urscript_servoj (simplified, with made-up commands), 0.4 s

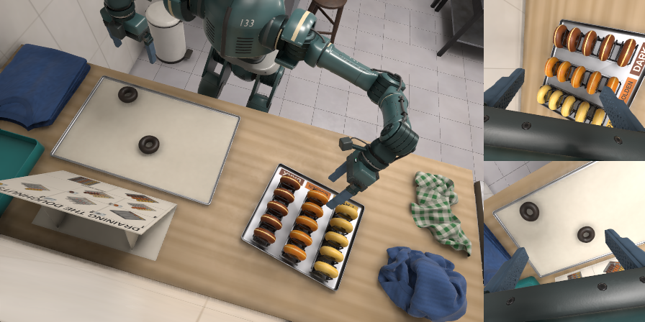R joints 140 42 -109 105 -51 97 -121, 377 -176 1107, 0 0 -100, 0 100 0, 110. L joints 91 84 -65 84 101 -87 93, 469 506 1049, 48 -24 -84, -88 -6 -48, 108. Torso joints 308. Base. Camera 821 337 1738, -40 -11 -91, -45 89 9
right: servoj([2.4421, 0.7309, -1.8977, 1.8273, -0.8944, 1.6940, -2.1115])
right: rq_move(0)
left: servoj([1.5891, 1.4649, -1.1272, 1.4731, 1.7703, -1.5182, 1.6216])
left: rq_move(5)
set_torso([0.308])
set_base([0.000, 0.000, 0.0000])

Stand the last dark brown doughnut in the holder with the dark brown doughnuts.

left: servoj([1.7798, 1.1603, -1.0850, 0.9354, 1.5977, -1.8369, 2.0860])
set_base([0.000, 0.000, -0.0002])
